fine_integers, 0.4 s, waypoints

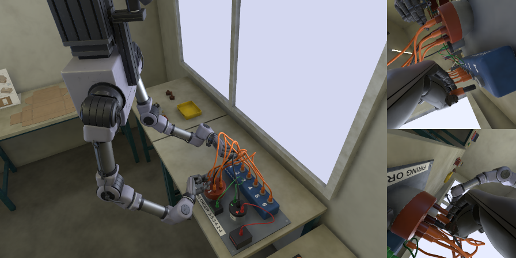R 374 -91 972, 86 50 -10, -50 86 0, 5, tips 14 34 124, 21 56 125, 5 53 126, -12 41 59, -27 37 54. L 536 86 972, 96 -16 -24, 15 99 -5, 9, tips 13 -33 124, 21 -57 125, 5 -57 125, -12 -43 56, -28 -40 51. Base. Camera 369 -908 1983, -4 77 -64, 100 0 -6
37410,-9060,97226,-4382,16290,3996,503,1363,3450,12415,2127,5638,12482,500,5267,12598,-1151,4076,5938,-2711,3746,5429,53563,8562,97177,1057,18102,-1487,934,1333,-3286,12437,2135,-5745,12537,500,-5694,12543,-1178,-4300,5594,-2779,-4034,5075,0,0,0

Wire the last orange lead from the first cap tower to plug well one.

37538,-9220,96826,-4365,16300,4003,0,2161,8066,9621,1927,3244,11299,500,2677,10909,-1158,4231,5633,-2719,3879,5160,53592,8554,97195,1053,18027,-1659,0,1726,-5780,11500,2047,-4588,11977,500,-4549,11904,-1170,-4309,5597,-2719,-3875,5130,-36,17,7
